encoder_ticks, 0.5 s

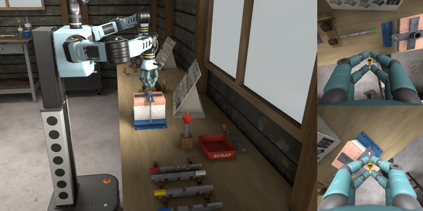R joints 99 51 -95 117 96 -89 -159, 416 -166 244, 0 1 -100, -72 -70 -1, 0, tips 19 -7 131, 19 8 131, -19 8 131, -19 -7 131. L joints 101 45 -81 112 103 -102 148, 416 142 333, 0 0 -100, -18 -98 0, 0, tips 19 7 131, 19 -8 130, -19 -8 130, -19 7 131. Torso joints 752. Base. Camera 274 -1536 677, 13 92 -37, 99 -14 0
3172,2632,969,3383,3136,1037,244,0,19,-7,131,19,8,131,-19,8,131,-19,-7,131,3193,2556,1124,3318,3222,888,3737,0,19,7,131,19,-8,130,-19,-8,130,-19,7,131,752,0,0,2048

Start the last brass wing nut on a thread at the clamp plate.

3146,2635,952,3381,3103,1063,243,0,19,3,126,19,-11,121,-19,-12,120,-19,12,121,3169,2507,1103,3312,3192,922,3772,0,19,-4,126,19,10,121,-19,10,121,-19,-12,121,752,0,0,2048
